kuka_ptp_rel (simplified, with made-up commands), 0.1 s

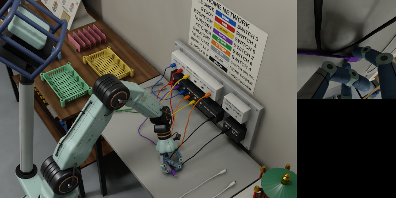R joints -3 22 111 -42 51 135, 411 -108 10, -10 -52 -85, -15 -83 53, 31, tips 0 28 102, 18 10 146, -18 10 146. Torso joints 114. Base. Camera -269 -919 1465, 40 59 -70, 83 -56 1

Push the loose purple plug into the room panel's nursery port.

GRIP(28.9)
SET_index({index_x -4.5, index_y -2.5, index_z 0.0})
SET_middle({middle_x 5.4, middle_y -2.1, middle_z -0.1})
